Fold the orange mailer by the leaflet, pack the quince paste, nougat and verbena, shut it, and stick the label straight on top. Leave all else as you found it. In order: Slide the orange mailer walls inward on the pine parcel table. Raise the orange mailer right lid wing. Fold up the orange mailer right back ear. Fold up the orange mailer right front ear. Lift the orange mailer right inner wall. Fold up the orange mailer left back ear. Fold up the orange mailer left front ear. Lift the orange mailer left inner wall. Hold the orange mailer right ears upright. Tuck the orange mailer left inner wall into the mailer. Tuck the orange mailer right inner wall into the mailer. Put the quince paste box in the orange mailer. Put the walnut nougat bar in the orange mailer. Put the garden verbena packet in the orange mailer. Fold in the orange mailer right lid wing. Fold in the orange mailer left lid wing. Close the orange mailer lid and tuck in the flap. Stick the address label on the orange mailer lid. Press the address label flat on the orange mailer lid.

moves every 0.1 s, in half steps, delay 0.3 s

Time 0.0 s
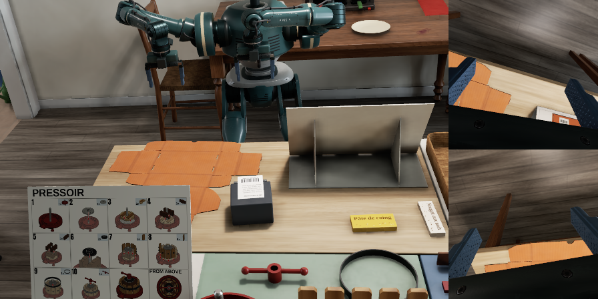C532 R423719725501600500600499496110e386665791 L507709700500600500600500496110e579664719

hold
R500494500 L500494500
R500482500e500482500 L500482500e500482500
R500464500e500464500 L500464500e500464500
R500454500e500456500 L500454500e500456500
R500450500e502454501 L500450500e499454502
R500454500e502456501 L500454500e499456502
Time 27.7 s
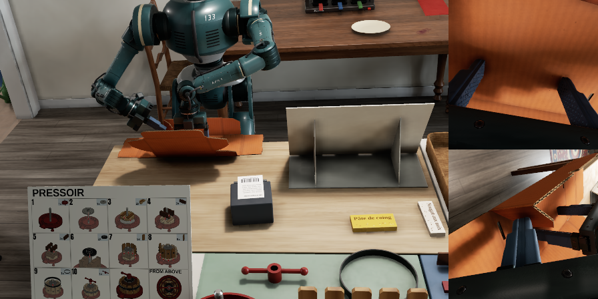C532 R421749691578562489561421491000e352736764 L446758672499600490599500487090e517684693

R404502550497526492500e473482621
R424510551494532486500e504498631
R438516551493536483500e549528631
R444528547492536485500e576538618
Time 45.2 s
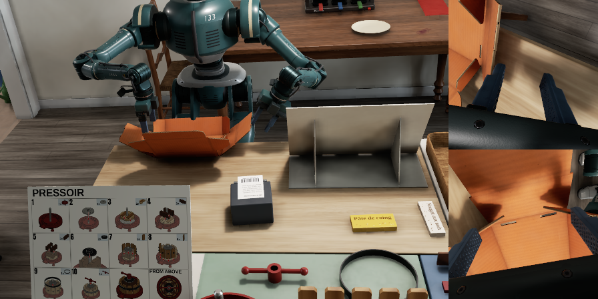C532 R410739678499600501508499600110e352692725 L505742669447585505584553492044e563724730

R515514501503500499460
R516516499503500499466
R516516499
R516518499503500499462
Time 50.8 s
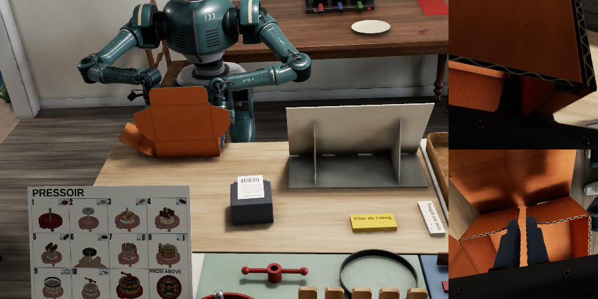C532 R417744678500600499510501599009e356695723 L469756665494585448599500490010e547704704

hold
R495490502503500499535 L505524496496498498490
R492468503 L505520496
R491452500 L504516497
R488450498501508498500 L501512494496500500500
R467456490506538489500 L499508479
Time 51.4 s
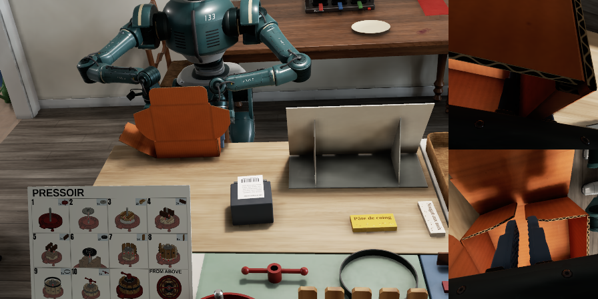C532 R416741679500600500510500599022e355693723 L469756665494585448599500490009e546704704

R444460482508568480500 L497506462497502501500
R432464478509582473500e452494540 L494506454
R435464478509584473500e453490543 L494502454
R435464478511584474500 L496500455496502498500
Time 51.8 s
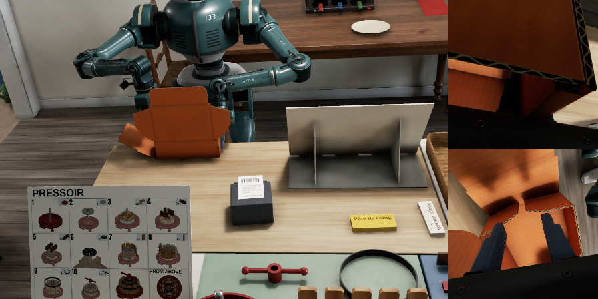C532 R409730677509600502537495593044e350690727 L469756661494585448599500489009e546703704

R434472479511580474500 L496500460
R432512487516570474500 L496502473
R434554497519558472500 L498504490497500501500
R435572500522554471500
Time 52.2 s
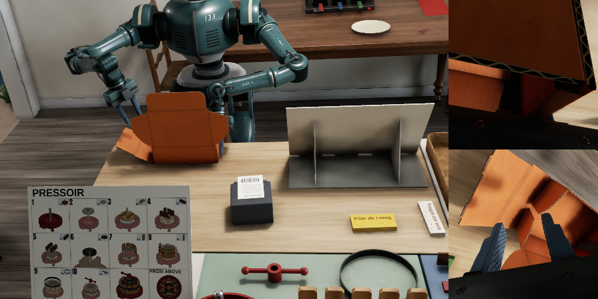C532 R394723672529596497582476552044e340689736 L468756652494585448599500487009e543702702

R435572500522552471500 L499506497
R445570498517544475500 L499508497
R458570498515534481500 L499510497
R479566498508520488500
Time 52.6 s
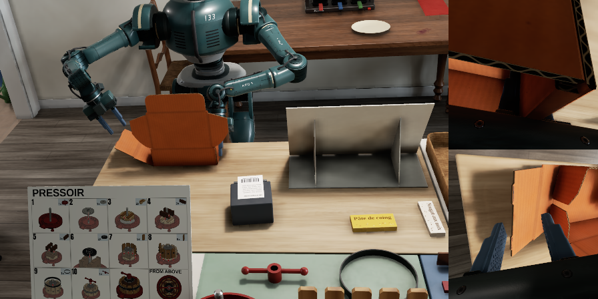C532 R379736672549587496587452507044e334696747 L467756651494586449599500487009e542702702

R499552497504508497500 L501512498
R517514498500502504500
R524478497500500509500e498484490
R530458495502500510500
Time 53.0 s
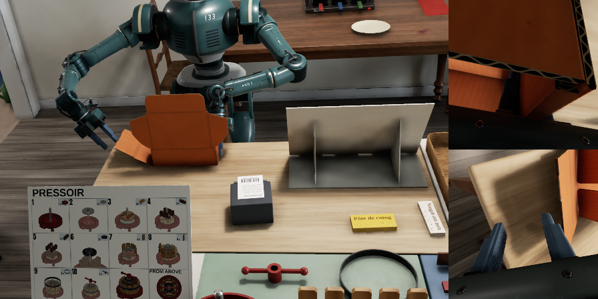C532 R374750672556583493582444489044e334701750 L467756651494586449599500487009e542703702

R532456494502500510500
R537460494502498513500
R541460494503498515500
R542462493502500517500
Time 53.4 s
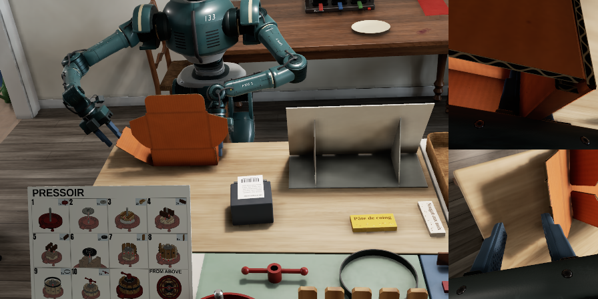C532 R379744671551586493585449488044e334699749 L467756651493586449599500487009e542703702

R544464493502500522500
R546466494504500527500
R547468493504500531500
R545474492504500531500
